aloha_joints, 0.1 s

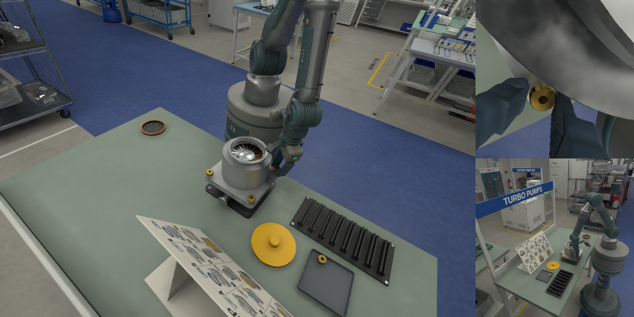R joints -57 29 132 -3 30 -93, 224 287 97, -8 -17 -98, -45 -87 19, 28. Torso joints 241. Base. Camera 739 573 647, -53 -49 -69, -74 66 10
[-0.998, 0.507, 2.302, -0.055, 0.519, -1.621, 0.32, 0.241, 0.000, 0.000, 0.000]

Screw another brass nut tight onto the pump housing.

[-0.992, 0.505, 2.302, -0.045, 0.507, -1.667, 0.31, 0.241, 0.000, 0.000, 0.000]
